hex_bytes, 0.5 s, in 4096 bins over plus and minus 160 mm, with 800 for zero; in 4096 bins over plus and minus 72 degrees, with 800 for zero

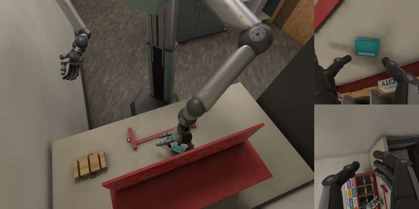R -523 683 630, -20 18 -96, 3 98 17, 30, tips 0 -24 144, 23 23 146, 0 23 147, -23 23 147. L 85 811 254, -9 97 -24, 94 1 -34, 66, tips 0 43 145, 23 -102 130, 0 -41 146, -23 -99 132. Base. Camera 858, -2 85 53, 100 2 0

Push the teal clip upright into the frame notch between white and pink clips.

800800800800800800C2D80080080080080080080080080080080080083B7E39358048048089CD8007A3800800800800800870800800800800800800800
